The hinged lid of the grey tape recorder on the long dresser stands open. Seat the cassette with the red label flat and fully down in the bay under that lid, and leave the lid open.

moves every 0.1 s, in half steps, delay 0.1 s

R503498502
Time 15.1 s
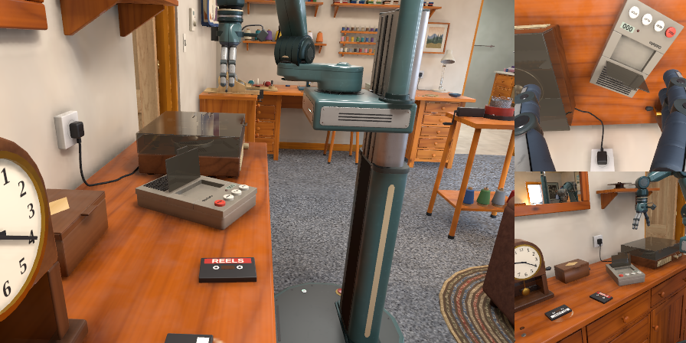C519 R485519484500600500498500400106t500437622i510562623m490562623e519448528

R503504502
R502516501e498518499
R501532503e500534500
R503544504e501542498
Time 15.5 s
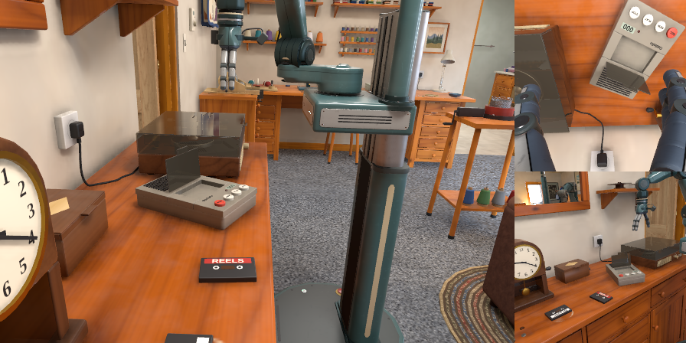C519 R485522484500600500498500400106t500437622i510562623m490562623e519449528

R503552502e499544497
R502548501e498544499
R501540503e500542500
R503538504e500542500
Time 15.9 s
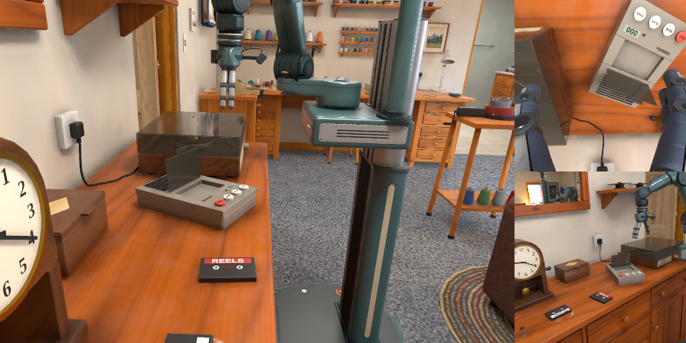C519 R484533484500600500498500400106t500437622i510562623m490562623e519459528

R503538502e500542500
R503534502e500540500
R502522501e502536501
hold
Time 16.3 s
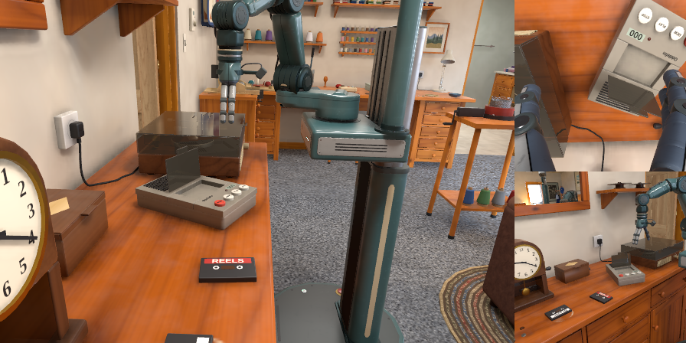C519 R485541484500600500498500400106t500437622i510562623m490562623e519468528

hold
hold
hold
hold
R505504480499492502500
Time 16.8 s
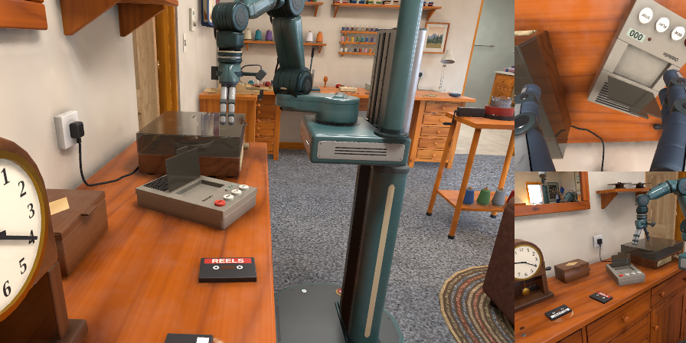C519 R485542484500600500498500400106t500437622i510562623m490562623e519470528

R507508451499484502500
R507512426499476502500
R507516410499468502500
R510518405500464504500
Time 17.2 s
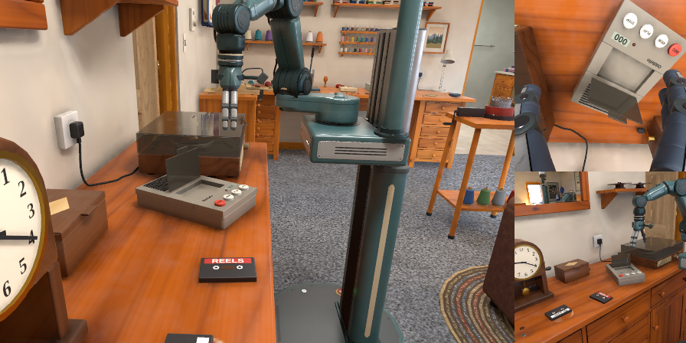C519 R485543474499600500509500400106t500437622i510562623m490562623e517472520

R511520403498464503500
R510522405498462503500
R510524405497460505500
R510526405495458504500
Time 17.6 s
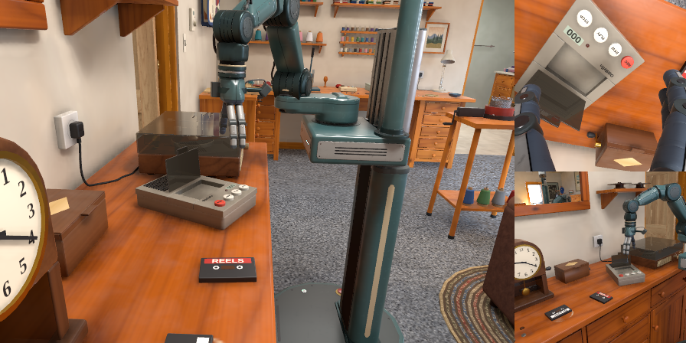C519 R487548452497600499537500407106t500437622i510562623m490562623e514478503

R509528406496456503500
R508532408496454503500
R508536408495452504500
R509540411494448503500
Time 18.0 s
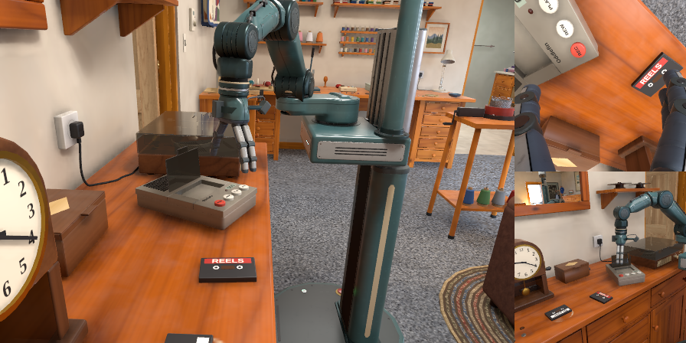C519 R488554433496600497562500421106t500437622i510562623m490562623e513487485

R509544415494444503500
R507548423494442503500
R506552432494440503500
R506556444493440501500
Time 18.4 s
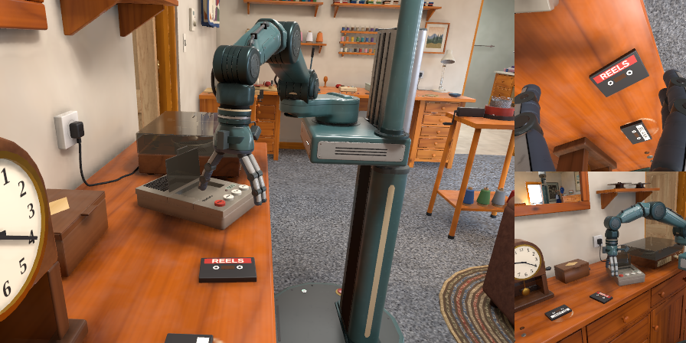C519 R490565410497600491591499458106t500437622i510562623m490562623e512499469

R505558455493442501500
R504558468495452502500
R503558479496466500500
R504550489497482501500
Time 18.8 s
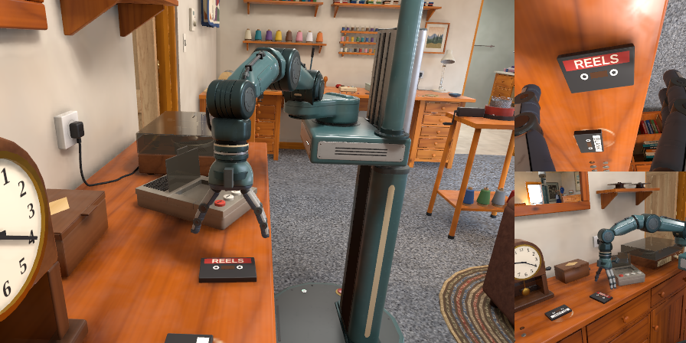C519 R491578399502599487600498499106t500437622i510562623m490562623e512512460

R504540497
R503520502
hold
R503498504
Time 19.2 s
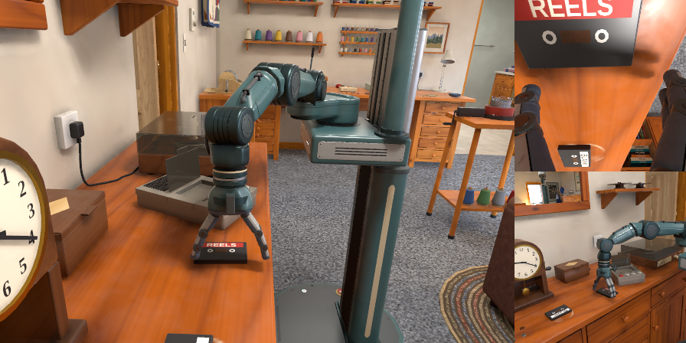C519 R491587397503599487600498507106t500437622i510562623m490562623e512519458

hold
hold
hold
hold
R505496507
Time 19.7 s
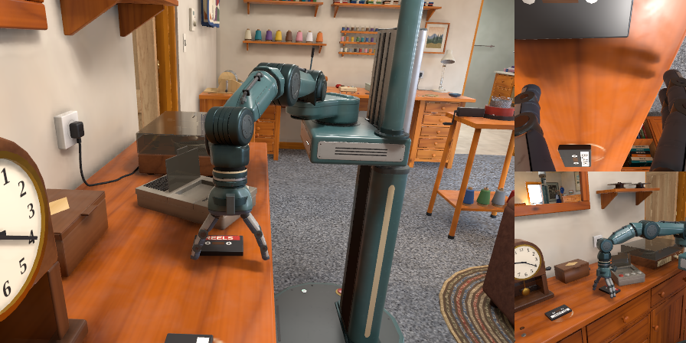C519 R491587397502599486600499507106t500437622i510562623m490562623e512519458

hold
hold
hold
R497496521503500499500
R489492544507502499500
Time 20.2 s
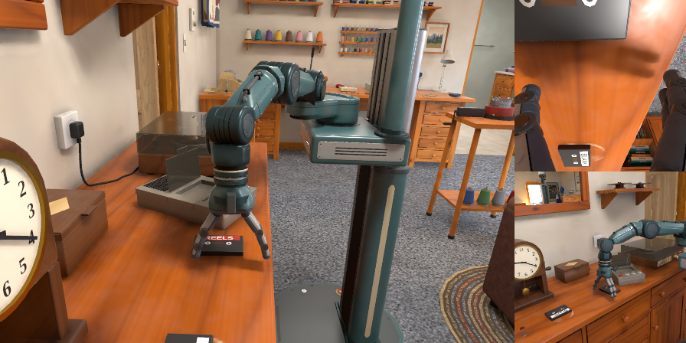C519 R491587398502599486600499507106t500437622i510562623m490562623e512518458

R480492564511504501500
R477496574515504502500
R481500567515502502500e485494526
R487502552512502500500e488498521
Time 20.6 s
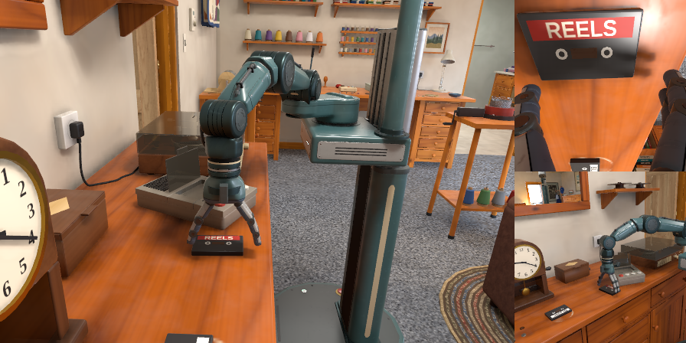C519 R487586410502600494600498504106t500437622i510562623m490562623e509512464

R494500531
hold
hold
hold
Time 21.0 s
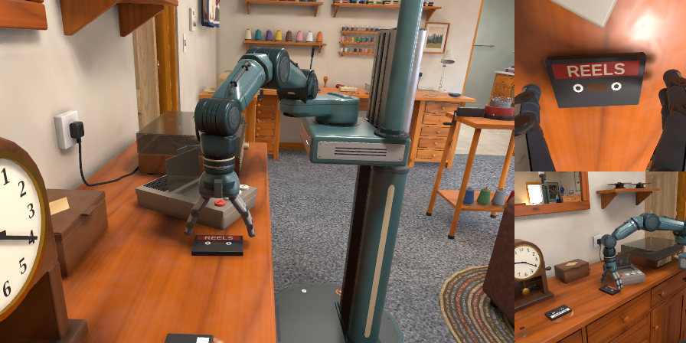C519 R485586417502600499600498504106t500437622i510562623m490562623e507511468

hold
R499512502502500501500
R497526501
R500524500501502503500
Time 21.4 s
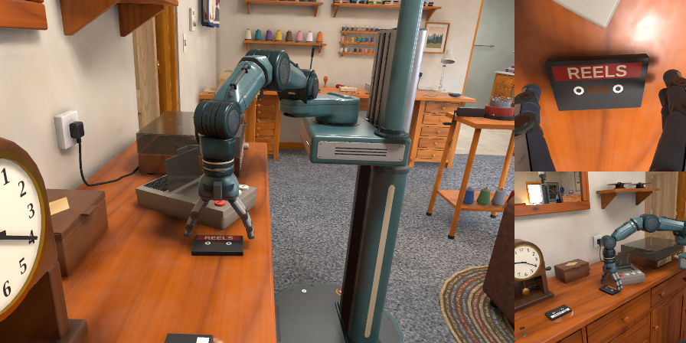C519 R484588417502600500600498503106t500437622i510562623m490562623e507512467

R501514503
R503506504500500500500
hold
hold
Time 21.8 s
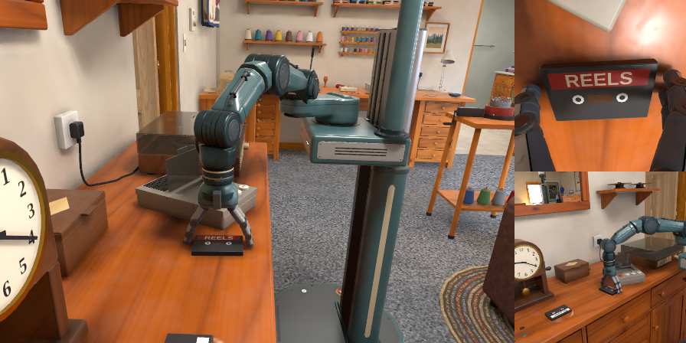C519 R484592417501600501600499503106t500437622i510562623m490562623e507515466

Rt500504500i500496500m500496500
Rt500512500i500488500m500488500
hold
Rt500510499i500490499m500490499
Rt500502501i500501500m500501500
Rt500505503i500497502m500497502
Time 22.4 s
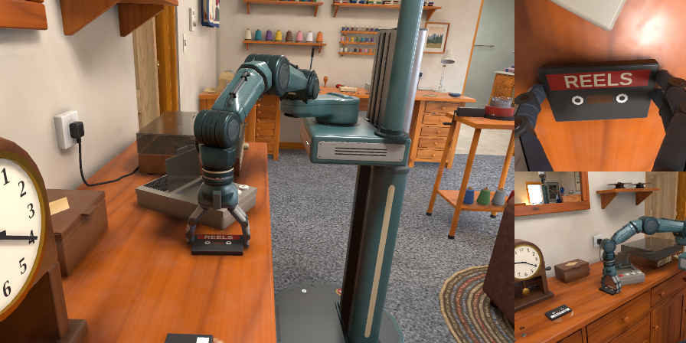C519 R484592417501600501600499503096t500443621i510554623m490554623e506515466

Rt500511504i500493503m500493503
Rt500511503i500490503m500490503
Rt500513502i500489502m500489502
hold
hold
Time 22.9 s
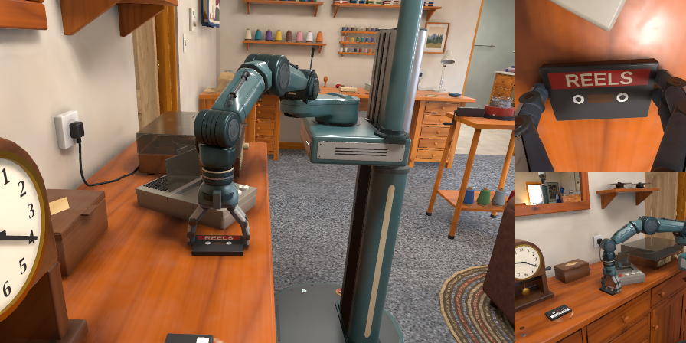C519 R484592417501600501600499503096t500444623i510554624m490554624e507515466

R503474504
R503446506500504500500
R501428514500526500500
R497422521500548500500
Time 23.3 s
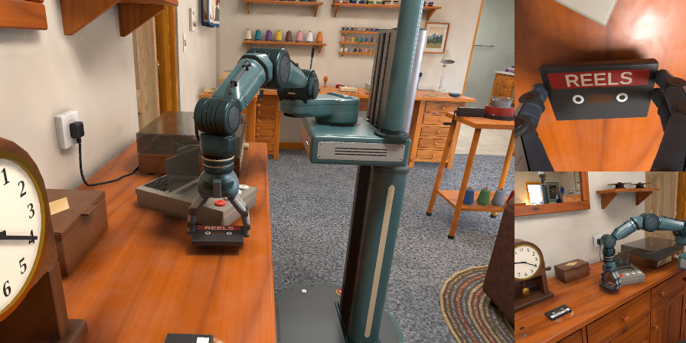C519 R484584417501600500600499499095t500444623i510554624m490554624e507511467

R498428529500558500500
R496438535500562500500
R494448540500562500500
R493456544500562500500
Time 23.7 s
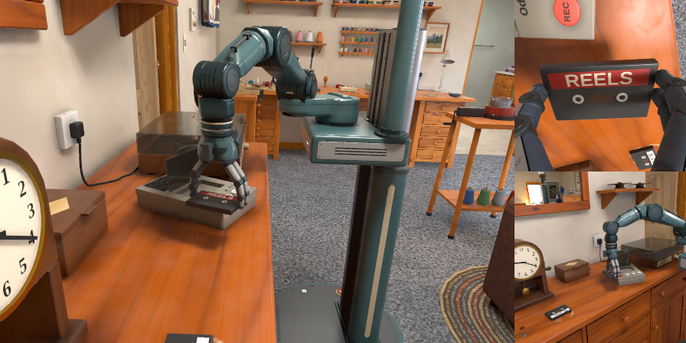C519 R482569424501600499590499455095t500444623i510554624m490554624e507500474

R493468549500562500500
R492476551500562500500
R490484554500562500500
R489490556500562500500
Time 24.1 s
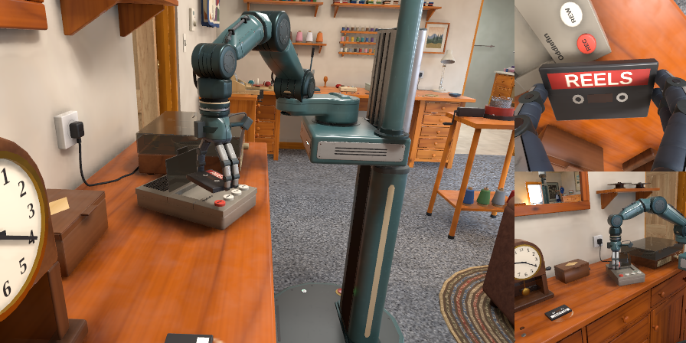C519 R480563434500600499559499419095t500444623i510554624m490554624e507492483

R489498556500562500500
R490504554503562499500
R488508553503562499500
R488512550500562500500e491496532
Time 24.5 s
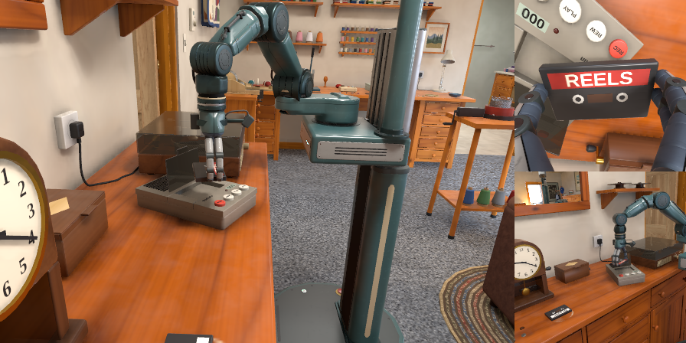C519 R477563446500600500515500401095t500444623i510554624m490554624e506486492

R490518547500562500500
R489522544500560500500
R488522537500554500500
R490524531500546500500
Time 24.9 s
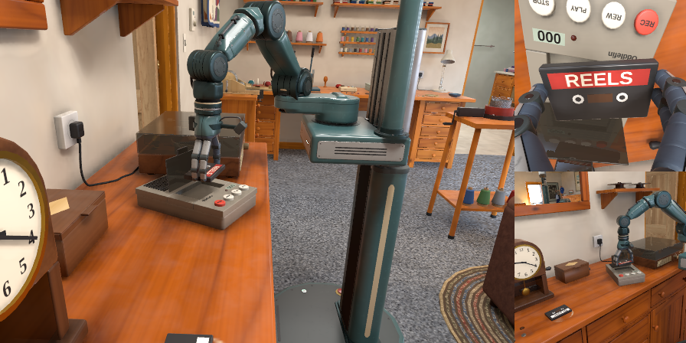C519 R474568456500600500469500405095t500444623i510554624m490554624e504485498

R491528525500528500500
R491528520
R495518513
hold
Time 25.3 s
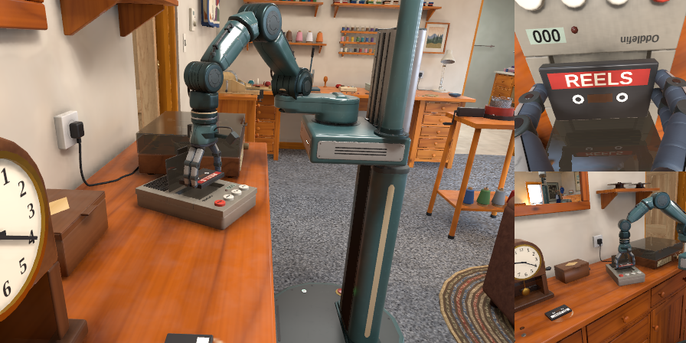C519 R472574461500600500453500412095t500444623i510554624m490554624e502486500

hold
R502498501
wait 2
R502498501
R500498500
hold
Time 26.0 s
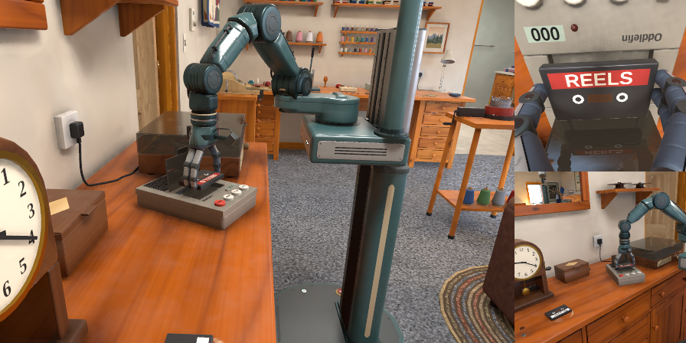C519 R471574461500600500453500412095t500444623i510554624m490554624e502487500

hold
hold
R501514503499500502500
R498526503
R500522504499500502500
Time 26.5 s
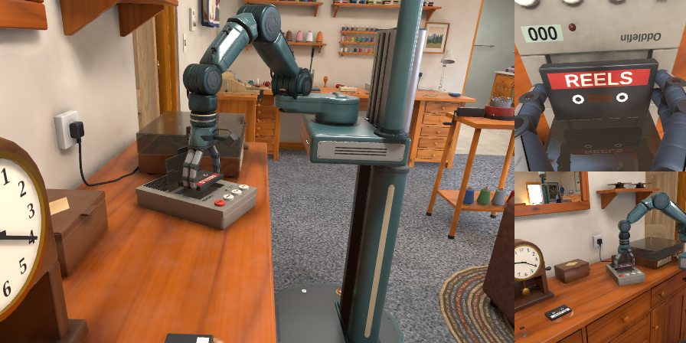C519 R471576460500600499453499411095t500444623i510554624m490554624e501488499

R501512503
hold
R502500501
hold
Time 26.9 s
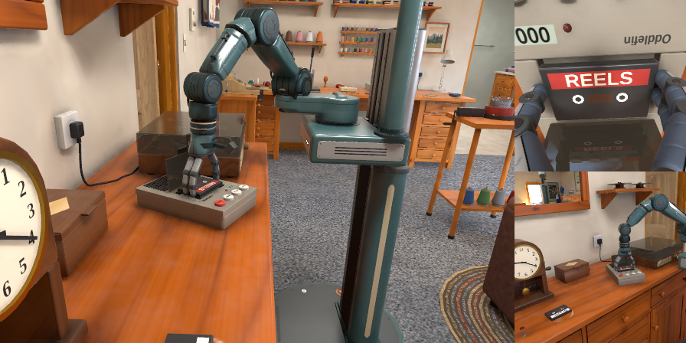C519 R471579461499600499453499411095t500444623i510554624m490554624e500489499

hold
Rt500509502i500493501m500493501
Rt500503501i500498501m500498501
Rt500499500i500501500m500501500
Rt500498500i500502500m500502500
Rt500497500i500503500m500503500
R503500504
Rt500498500
Ri500501500m500501500
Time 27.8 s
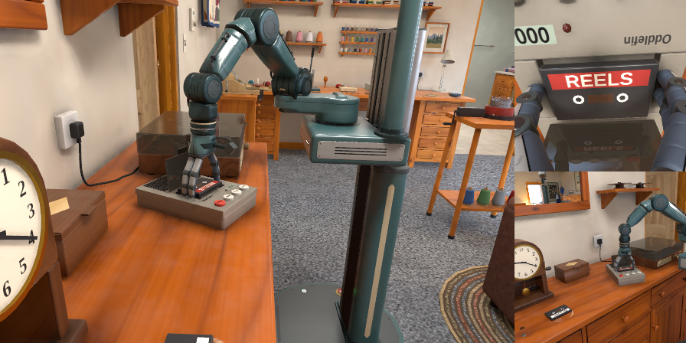C519 R471580461499600499453499411104t500440623i510558624m490558624e500489499

R502496501i500501500m500501500
R502482501
R502470501i500501500m500501500
R503478504
hold
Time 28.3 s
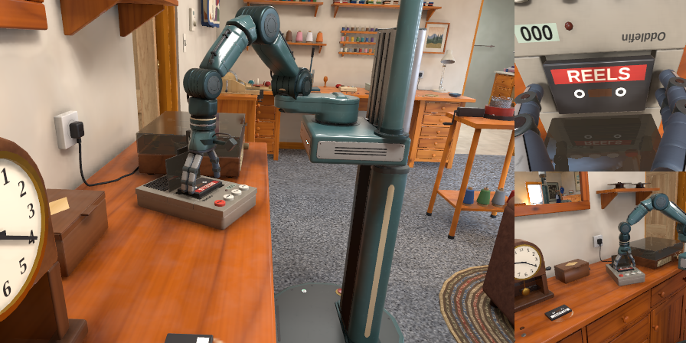C519 R471576461499600499453499412105t500439623i510559624m490559624e501488500

hold
hold
Rt500508500i500492500m500492500
R502500501t500512500i500489500m500489500
R501500503i500489499m500489499
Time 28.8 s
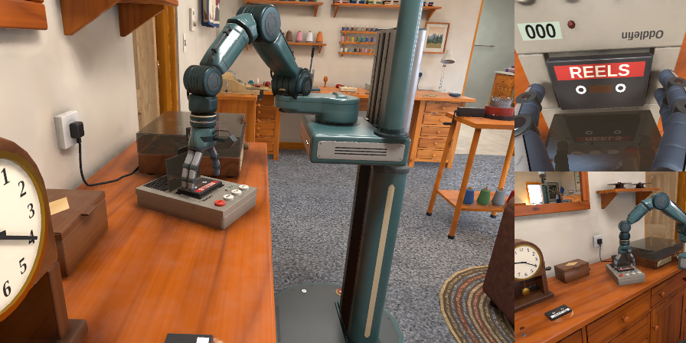C519 R471576461499600499453499412098t500443623i510556624m490556624e501487500

R501500503498500499500i500499500m500499500
R501502503t500500501i500499500m500499500
R501502503500500500500t500496500i500497500m500497500
R501502503t500500499i500496499m500496499
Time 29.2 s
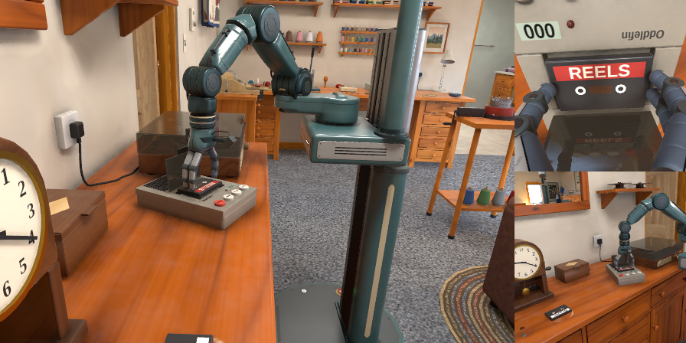C519 R470576461500600498453498412086t500450623i510550624m490550624e501488500

Rt500503499
R502502501t500502500
R502506501t500507501i500495501m500495501
R502508501t500501500i500499501m500499501
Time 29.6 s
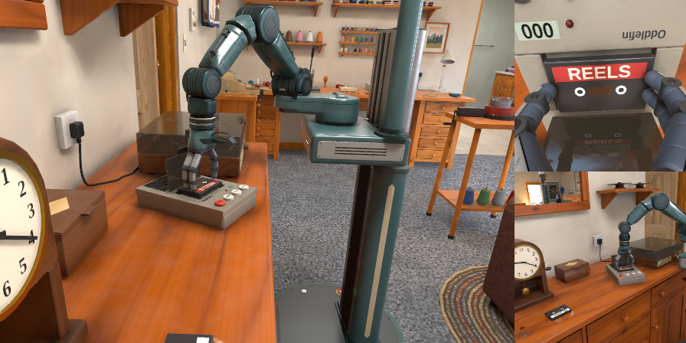C519 R470577461499600499453499411081t500451623i510546623m490546623e501488500

R503510502t500504500i500496501m500496501
R503510504t500500499i500502500m500501500
R501512503
R501512503m500502499
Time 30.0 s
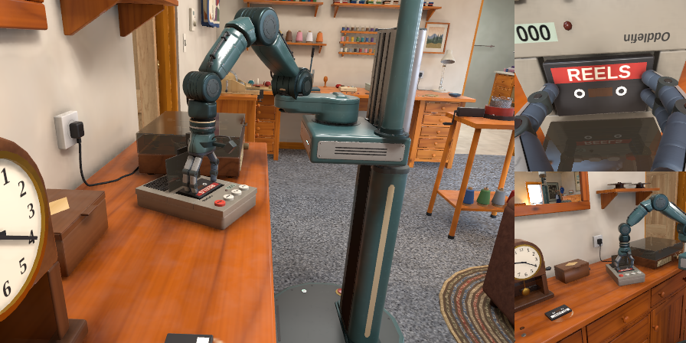C519 R470579461499600499453499411077t500454622i510544624m490545623e500489499

R502510501
R503508502
Ri500501500m500500501
Rm500499500
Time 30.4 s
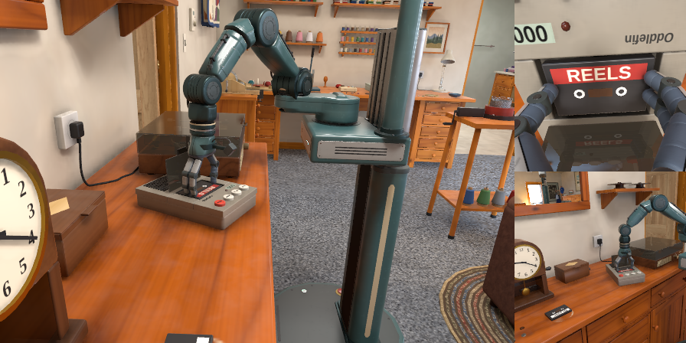C519 R470580461499600498453498412078t500453622i510546623m490547623e500490499

R502506501t500499500
Ri500501500m500499500
R503494502t500491500i500510500m500508500
R503472502503500499500t500480499i500521499m500519500
R507442499503500499500t500482499i500516500m500515500
R513418498t500491500m500509500
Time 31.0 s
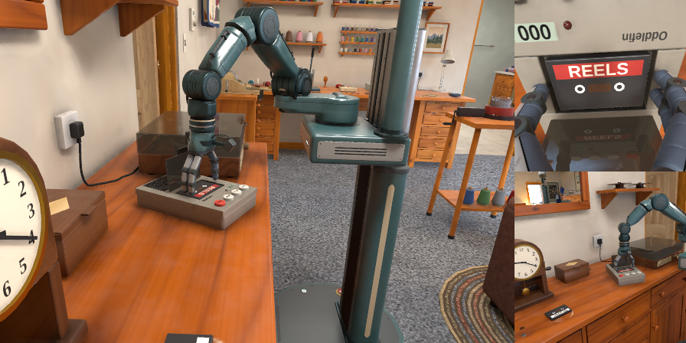C519 R470576461500600499453499412104t500440622i510559623m490559623e501488499

R516410495503500499500
R519416495
R517434494i500499500
R515450494501500498500t500501500
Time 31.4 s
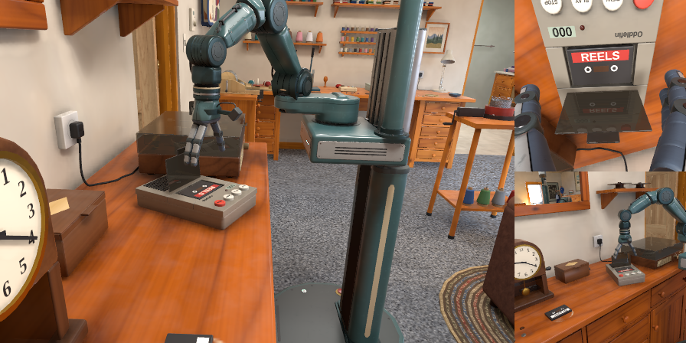C519 R474558459500600500453500412106t500436622i510563623m490563623e506481502

R511468497
hold
hold
hold
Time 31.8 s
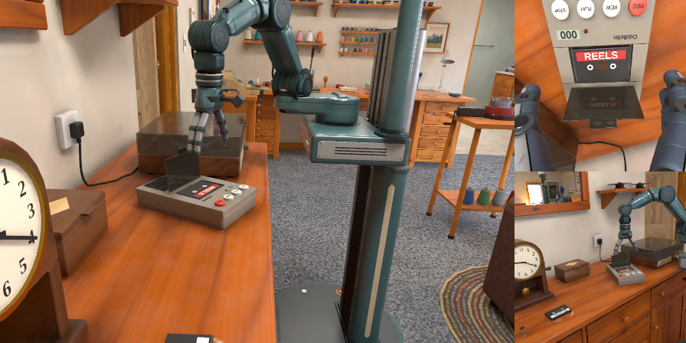C519 R475553458501600501453501412106t500437622i510562623m490563623e508479503

hold
hold
hold
hold
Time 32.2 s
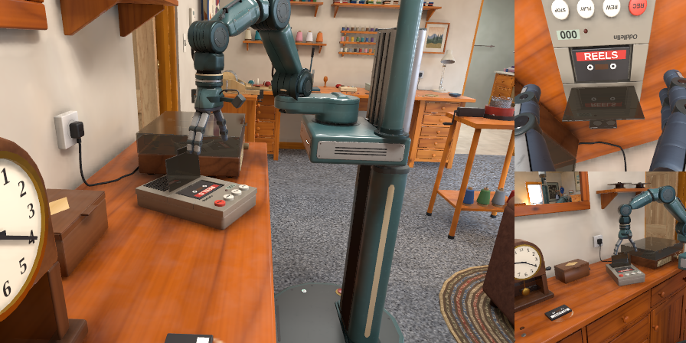C519 R475553458501600501453501412106t500437622i510562623m490563623e508479503

hold
hold
hold
hold
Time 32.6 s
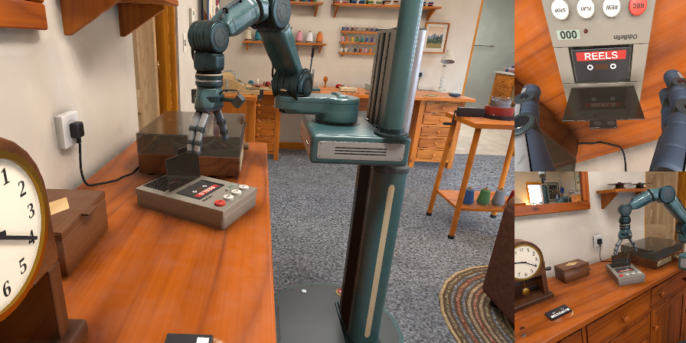C519 R475553458501600501453501412106t500437622i510562623m490563623e508479503

done
